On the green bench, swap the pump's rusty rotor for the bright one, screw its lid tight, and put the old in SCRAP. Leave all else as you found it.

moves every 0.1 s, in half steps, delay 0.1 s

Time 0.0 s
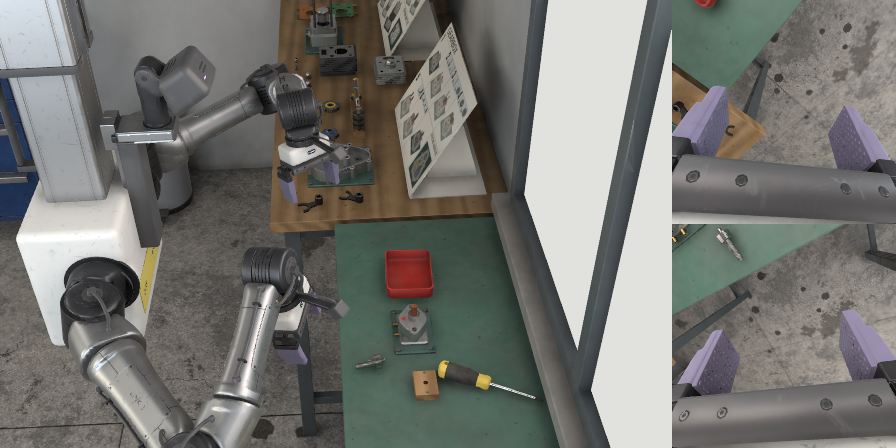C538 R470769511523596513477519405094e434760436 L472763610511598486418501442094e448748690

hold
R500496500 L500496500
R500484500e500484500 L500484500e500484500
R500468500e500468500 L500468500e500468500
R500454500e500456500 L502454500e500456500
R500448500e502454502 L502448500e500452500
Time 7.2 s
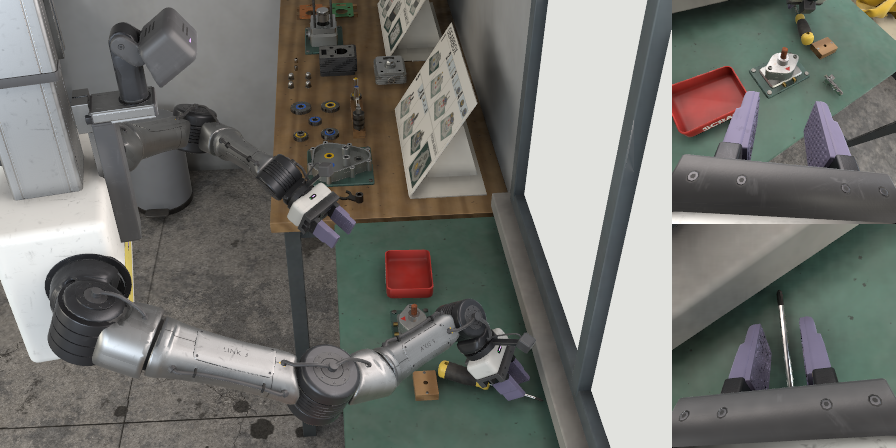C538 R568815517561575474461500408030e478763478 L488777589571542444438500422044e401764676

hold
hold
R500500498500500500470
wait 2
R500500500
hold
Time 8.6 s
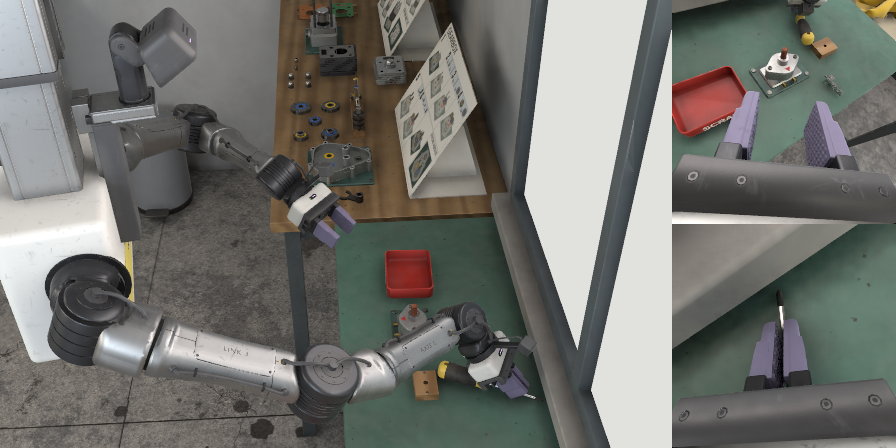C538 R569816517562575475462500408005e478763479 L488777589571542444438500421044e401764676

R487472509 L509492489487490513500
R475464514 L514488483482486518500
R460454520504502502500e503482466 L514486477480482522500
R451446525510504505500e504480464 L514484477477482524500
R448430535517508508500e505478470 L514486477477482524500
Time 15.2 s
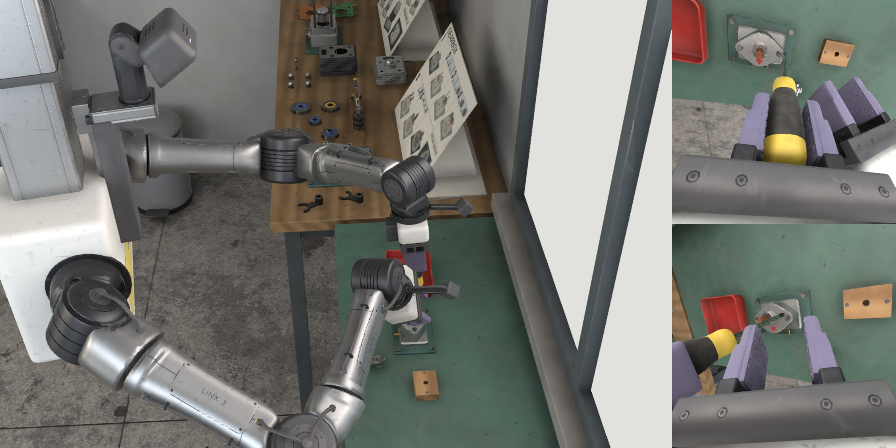C538 R522781537543579543507544410036e469764445 L521767553506600495501495400029e459741608

R474502495501468474500 L502510498505506507500
R475502493501470474500 L500510500
R475502493501472474500 L500508500
R475502493501472474500
R475502493501472472500
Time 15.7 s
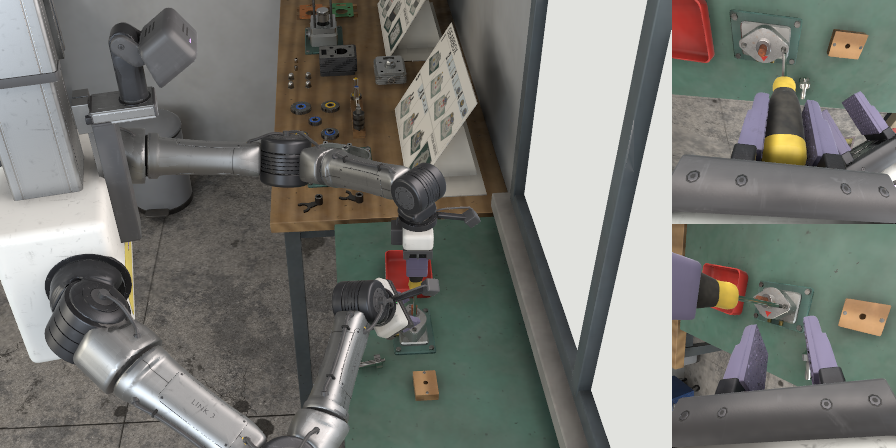C538 R515781535547568556544537418036e463765433 L521769552500600500495500400029e460740604

R475502493501472470500 L502498500
R475502493499474470500
R475500493499474470500
R475500493499476468500
R475502491499478468500
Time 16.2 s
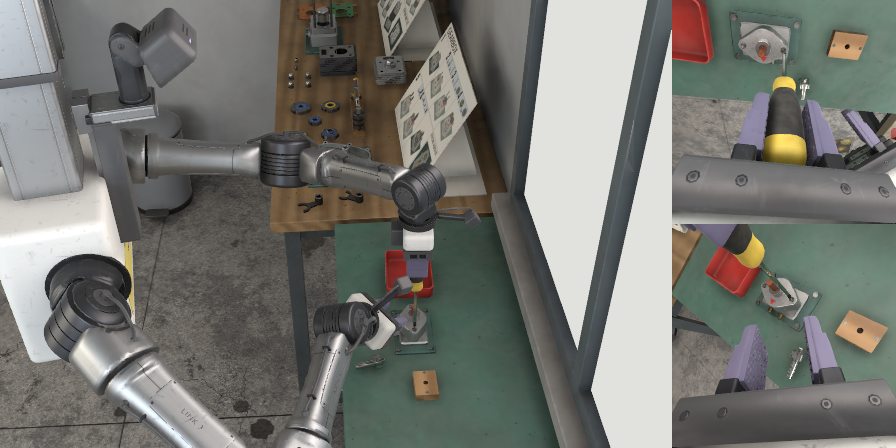C538 R508782533549555567570521432036e456764425 L522769552500600500496500400029e460740604

R475502493499478468500
R477500494499480470500
R482500494500486478500
R488500497499492486500
R494500499501496492500
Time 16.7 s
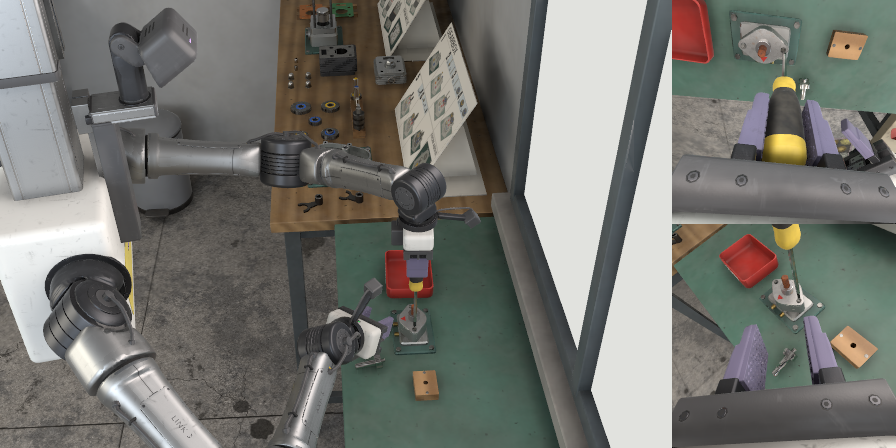C538 R502782531550543575583502444036e451764420 L522769552500600500496500400029e460740604

R498500500500498498500
hold
hold
L500504502
L498508504
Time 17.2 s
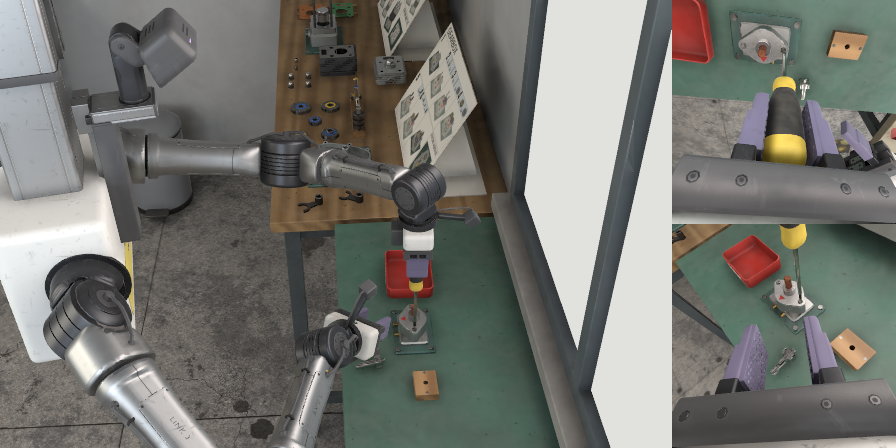C538 R502782531550542576584500445036e451764419 L522769552500600500496500400029e460740604

L500514504
L500516502500494500500
L500512500500456500500
L498506500500412500500
L498506498500388500500
